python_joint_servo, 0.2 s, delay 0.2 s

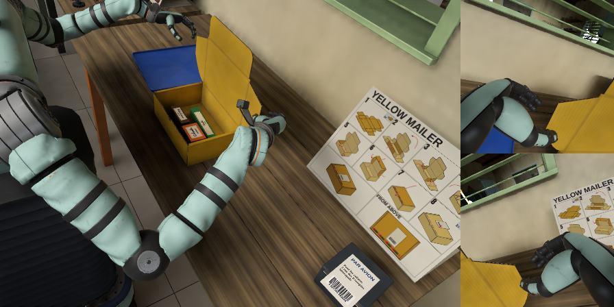R joints 31 46 -4 104 83 -56 75, 591 -223 220, 23 88 -42, 97 -26 -1, 26, tips 13 20 104, 18 59 105, 4 59 105. L joints 28 47 -1 104 88 -57 69, 579 235 210, 20 -87 -44, -97 -22 0, 42, tips 12 -12 105, 17 -67 105, 3 -67 105. Torso joints 220. Base. Camera 122 -766 776, 41 58 -70, 87 -47 12
right.servo_j([0.543, 0.808, -0.064, 1.807, 1.447, -0.982, 1.308])
right.gripper.move(0.026)
right.move_thumb(0.013, 0.020, 0.104)
right.move_index(0.018, 0.059, 0.105)
right.move_middle(0.004, 0.059, 0.105)
left.servo_j([0.496, 0.815, -0.026, 1.808, 1.528, -1.003, 1.208])
left.gripper.move(0.042)
left.move_thumb(0.012, -0.012, 0.105)
left.move_index(0.017, -0.067, 0.105)
left.move_middle(0.003, -0.067, 0.105)
torso.move(0.220)
base.move(0.000, 0.000, 0.000)

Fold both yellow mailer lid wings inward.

right.servo_j([0.600, 0.716, -0.143, 1.799, 1.280, -0.972, 1.396])
right.move_thumb(0.013, 0.021, 0.104)
right.move_index(0.018, 0.058, 0.105)
left.servo_j([0.565, 0.709, -0.088, 1.812, 1.298, -0.991, 1.368])
left.move_thumb(0.012, -0.011, 0.105)
